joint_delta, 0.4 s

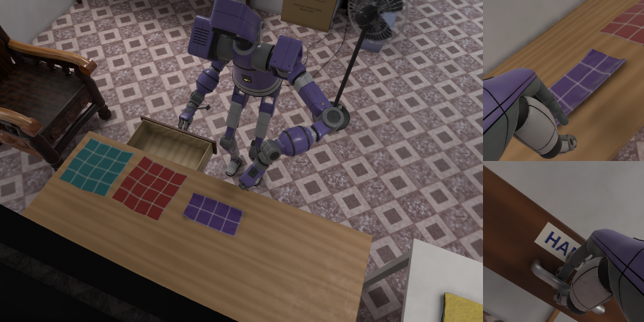R joints -20 2 17 96 -25 32 33, 271 -281 696, 68 1 -74, 74 1 68, 0, tips 14 40 123, 23 53 124, 2 51 125, -11 43 56. L joints 83 61 -68 107 61 -52 34, 535 204 910, -4 -13 -99, -96 28 0, 7, tips 15 -31 124, 16 -62 125, 7 -44 74, -10 -40 66. Torso joints 438. Base. Camera 1145 435 2184, -48 -20 -86, -40 92 1

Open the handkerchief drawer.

R489496501510501504499500t504523489i498490496m504490494r500500500 L499502500501500501500499t500500500i499500500m500500500r500500501
